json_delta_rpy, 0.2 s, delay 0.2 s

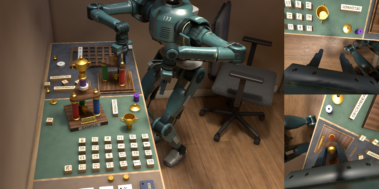R 378 0 179, -1 1 -100, 100 9 -1, 31. L 391 337 206, 11 -9 -99, -65 -76 -1, 54. Base. Camera 1368 1315 1202, -52 -60 -60, -77 63 4

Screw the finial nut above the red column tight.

{"right": {"position": {"x": 0.0, "y": 0.1, "z": 0.0}, "rotation": {"roll": -0.3, "pitch": -0.3, "yaw": 19.3}, "grip": 0.18}}
